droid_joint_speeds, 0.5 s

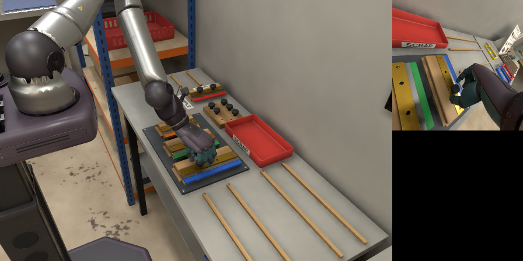R joints -41 75 -48 130 159 28 -82, 406 -116 905, 0 0 -100, 64 -77 0, 22, tips 15 21 125, 15 73 125, 6 43 74, -10 40 66, -22 39 59. Torso joints 838. Base. Camera 76 -731 1552, 36 71 -61, 89 -46 0

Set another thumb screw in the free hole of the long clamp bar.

[-0.33, -0.05, -0.17, -0.15, -0.47, -0.03, 0.27, 0.77, 0.000, 0.000, 0.000, 0.000, 0.000, 0.000, 0.000, 0.000, 0.000, 0.000, 0.000, 0.000, 0.000, 0.000, 0.000, 0.002, 0.000, 0.000, 0.000]
